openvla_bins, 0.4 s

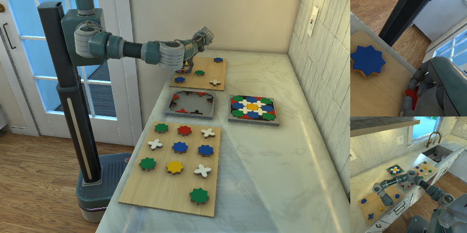R 40 -223 1377, 1 82 57, -100 -3 6, 4, tips 18 33 106, 18 60 108, 6 44 69, -10 40 62, -21 40 56. Base. Camera 610, -1 -82 -57

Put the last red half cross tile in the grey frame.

134 118 95 127 151 143 0 128 129 128 128 128 128 128 128 125 128 128 125 127 128 126 128 128 128
